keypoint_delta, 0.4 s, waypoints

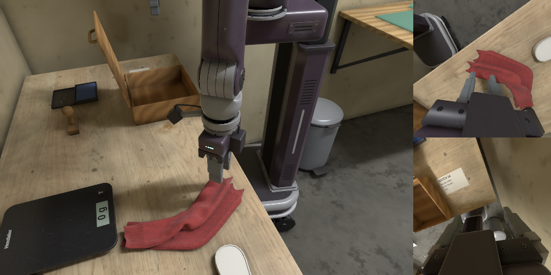R -188 311 1070, 0 100 0, -11 0 99, 94. L 19 451 412, 0 100 1, -42 1 -91, 31. Base. Camera 519, -1 66 75, 100 2 0

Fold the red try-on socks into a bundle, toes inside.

R500500500 L484547492500501501502501500 B500500500
